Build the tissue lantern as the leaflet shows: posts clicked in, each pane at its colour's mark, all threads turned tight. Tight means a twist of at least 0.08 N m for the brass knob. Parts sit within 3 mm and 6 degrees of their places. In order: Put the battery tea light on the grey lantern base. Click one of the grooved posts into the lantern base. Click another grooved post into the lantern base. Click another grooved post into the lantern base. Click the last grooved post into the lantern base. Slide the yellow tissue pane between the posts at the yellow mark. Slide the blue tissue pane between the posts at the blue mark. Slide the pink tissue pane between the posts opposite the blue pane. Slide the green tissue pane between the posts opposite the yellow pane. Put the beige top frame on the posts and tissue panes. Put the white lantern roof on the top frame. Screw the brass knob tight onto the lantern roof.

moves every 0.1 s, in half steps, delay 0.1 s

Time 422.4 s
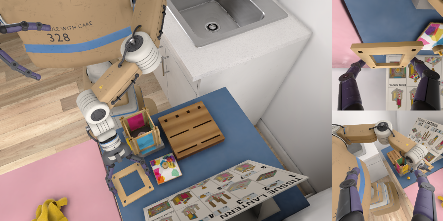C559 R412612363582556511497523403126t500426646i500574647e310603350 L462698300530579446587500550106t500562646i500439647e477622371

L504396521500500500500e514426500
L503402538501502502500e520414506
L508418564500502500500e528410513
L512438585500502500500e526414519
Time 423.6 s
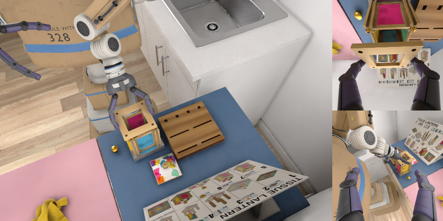C559 R411612363582556511497523403126t500426646i500574647e310603350 L467669344527578443590501544106t500562646i500439647e482574383

L504522509
L503512505
hold
L500500504
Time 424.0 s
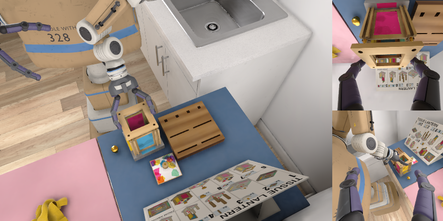C559 R412612363582556511497524403126t500426646i500574647e310603350 L467673346527579445590500544106t500562646i500439647e479576382

hold
hold
hold
L504504502
L507510500
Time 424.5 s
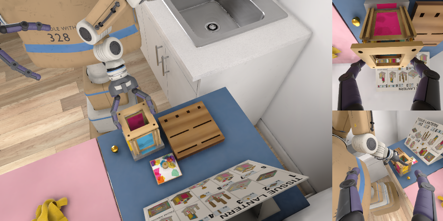C559 R411612363582556511497523403126t500426646i500574647e310603350 L467674346527579445590500544106t500562646i500439647e479576382

L507508500
L504502502
L500502504
L500504504
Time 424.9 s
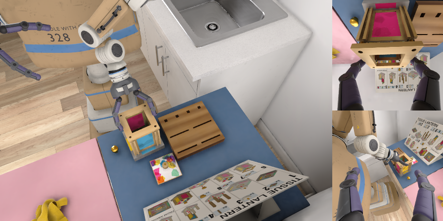C559 R412612363582556511497523403126t500426646i500574647e310603350 L468676345527579445590500544106t500562646i500439647e480578381

L501506502
L501508502
L501508502
L502506503
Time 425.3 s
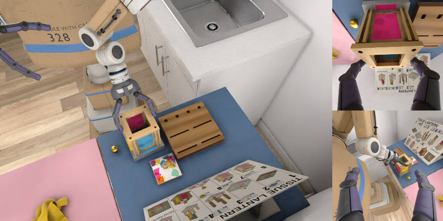C559 R411612363582556511497523403126t500426646i500574647e310603350 L468678345527579445590500544106t500562646i500439647e479579380

hold
L502500503
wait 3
Lt500484501i500525501
Lt500495501i500508501
Lt500501500i500499500
Lt500503500i500497500
Lt500505500i500495500
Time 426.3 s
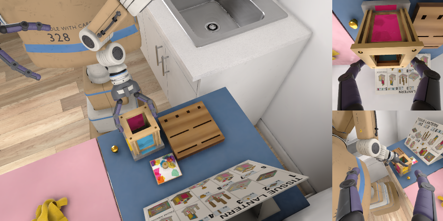C559 R411612363582556511497523403126t500426646i500574647e310603350 L468678345527579445590500544109t500564646i500438647e479580379

L501496502t500507500i500492500
Lt500505500i500495500
Lt500502500
L500498504
hold
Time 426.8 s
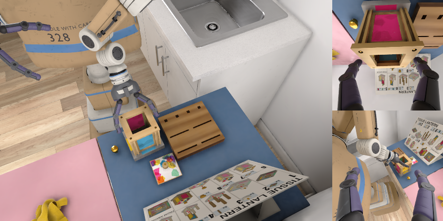C559 R411612363582556511497523403126t500426646i500574647e310603350 L468678345527579445590500544124t500571646i500430647e479580379

hold
hold
L502494503
L502476503
L503460501t500494500i500506500
